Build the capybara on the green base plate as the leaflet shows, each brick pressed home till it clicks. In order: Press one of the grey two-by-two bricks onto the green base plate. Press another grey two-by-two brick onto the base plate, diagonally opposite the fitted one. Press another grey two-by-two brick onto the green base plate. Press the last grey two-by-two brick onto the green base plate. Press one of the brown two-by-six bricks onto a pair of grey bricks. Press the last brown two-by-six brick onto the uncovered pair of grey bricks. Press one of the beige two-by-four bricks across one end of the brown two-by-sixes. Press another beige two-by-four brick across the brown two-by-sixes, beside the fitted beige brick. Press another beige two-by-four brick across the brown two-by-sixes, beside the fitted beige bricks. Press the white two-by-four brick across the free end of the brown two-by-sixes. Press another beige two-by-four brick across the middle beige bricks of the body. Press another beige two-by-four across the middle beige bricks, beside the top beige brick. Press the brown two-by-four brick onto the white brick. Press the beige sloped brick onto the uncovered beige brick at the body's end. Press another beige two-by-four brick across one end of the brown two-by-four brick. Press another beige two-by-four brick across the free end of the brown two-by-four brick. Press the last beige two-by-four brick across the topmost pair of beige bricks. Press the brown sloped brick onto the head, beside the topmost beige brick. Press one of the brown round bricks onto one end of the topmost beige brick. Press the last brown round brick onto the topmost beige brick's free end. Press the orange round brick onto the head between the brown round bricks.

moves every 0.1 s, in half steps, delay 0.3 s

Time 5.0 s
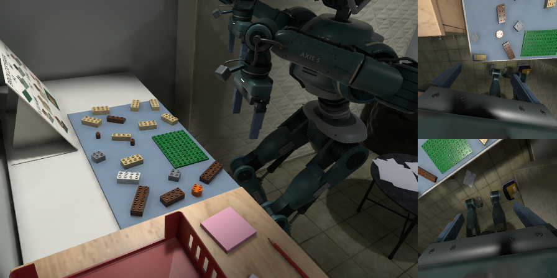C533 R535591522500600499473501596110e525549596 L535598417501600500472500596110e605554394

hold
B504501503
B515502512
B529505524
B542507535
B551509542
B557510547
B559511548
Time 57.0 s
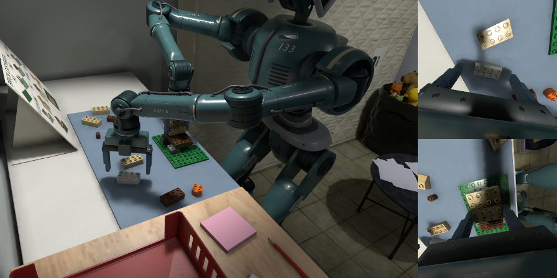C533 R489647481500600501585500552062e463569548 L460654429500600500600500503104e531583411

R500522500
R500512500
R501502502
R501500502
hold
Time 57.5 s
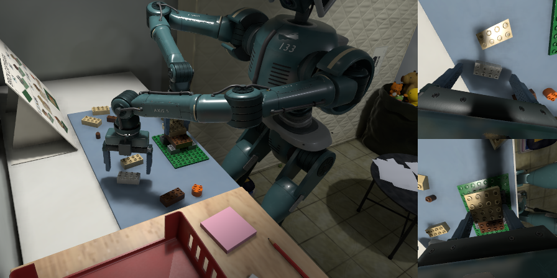C533 R489648481499600501586500552062e463570547 L460654429500600500600500503104e531583411

R500500500
hold
R500500500500500500513
hold
hold
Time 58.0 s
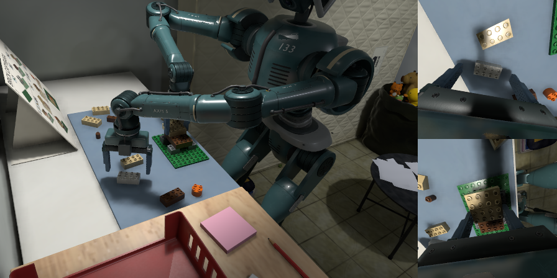C533 R489648481499600501586500552062e463570547 L460654429500600500600500503104e531583411

hold
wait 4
R500498500
R500486500
R497472502
R483452508500502500500
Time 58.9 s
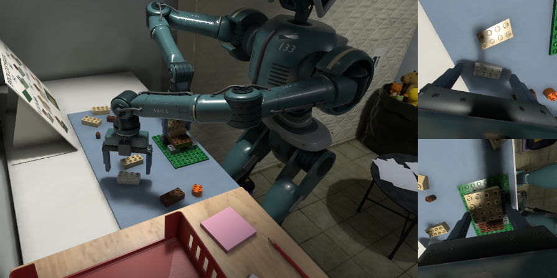C533 R489648481500600501586500552075e463570547 L460654429500600500600500503104e531583411

R465442517500504500500
R433454535500504500500
R407476550502504499500e518490575
R395496557502506499500e520500574
R392510557500506500500e519510559
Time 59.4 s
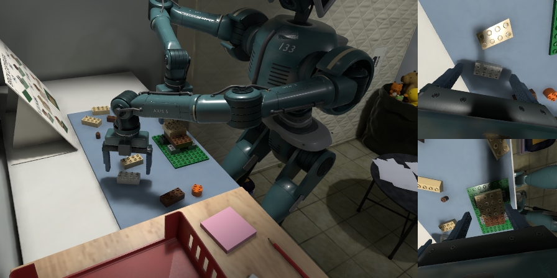C533 R484637484499600500586500550075e464566553 L460654429500600500600500503104e531583411

R392520557500506500500
R392522557500506500500
R392524557501506502500
R394526556501506502500
R396528556500504500500
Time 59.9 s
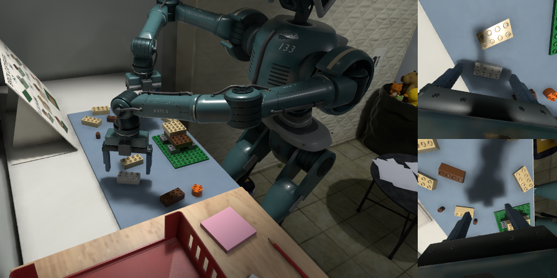C533 R455638499500600500589500546075e469567570 L460654429500600500600500503104e531583411

R396528556498504501500
R398528552500506503500e492508483
R405528547501506502500
R424528536500504500500
R447528526
